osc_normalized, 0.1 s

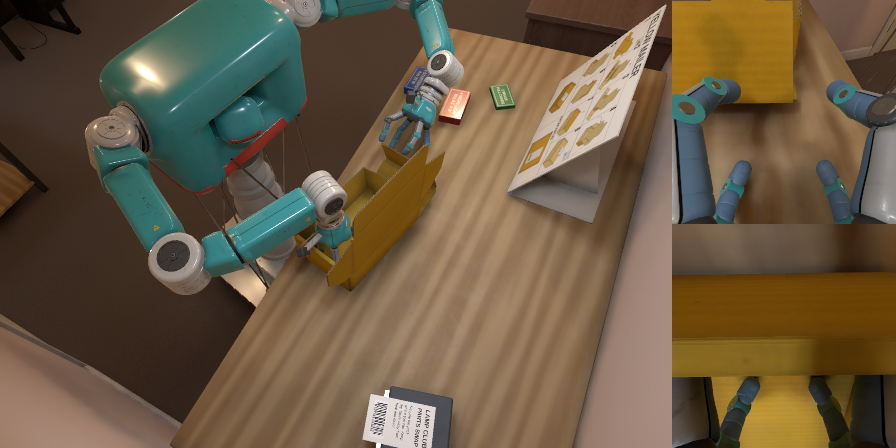R 460 -83 15, 0 2 -100, -68 73 1, 64, tips 0 -39 123, 38 0 123, 0 39 123, -38 0 123. L 412 211 56, -1 -84 -54, -72 -37 59, 85, tips 0 49 123, 50 0 123, 0 -50 123, -49 0 123. Base. Camera 890 -416 939, -43 34 -83, 75 66 -12

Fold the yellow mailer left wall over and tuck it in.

[0.000, 0.000, 0.000, 0.000, 0.000, 0.000, -0.04, 0.000, 0.000, 0.000, 0.000, 0.000, 0.000, 0.000, 0.000, 0.000, 0.000, 0.000, 0.000, -0.007, -0.028, 0.001, 0.000, 0.000, 0.000, -0.39, 0.000, 0.009, 0.002, 0.010, 0.000, 0.001, 0.000, -0.012, 0.000, -0.011, 0.000, 0.000, 0.000, 0.000, 0.000]
